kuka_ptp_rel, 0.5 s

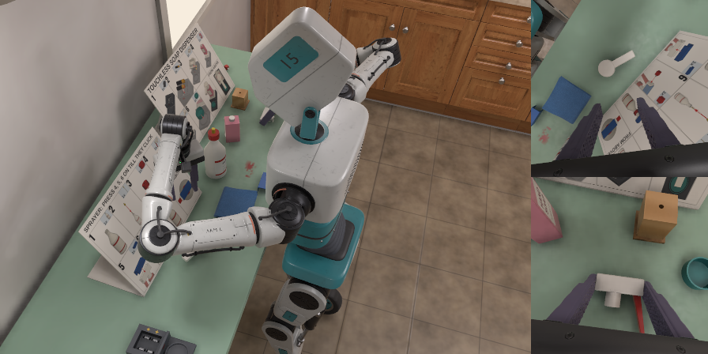R joints 90 108 -115 128 -117 45 24, 351 -443 19, 45 4 -89, 8 -100 -1, 75. L joints 102 43 -78 116 -74 103 -144, 378 163 236, 1 0 -100, 63 78 0, 58. Torso joints 401. Base. Camera -166 994 1457, 22 -61 -76, -93 -37 3

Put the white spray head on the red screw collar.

R: PTP_REL {A1 0.97, A2 3.07, A3 8.72, A4 2.95, A5 7.68, A6 7.76, A7 -4.09}
R: GRIP(64.7)
L: PTP_REL {A1 -0.09, A2 0.92, A3 0.15, A4 0.47, A5 0.05, A6 0.13, A7 -0.43}
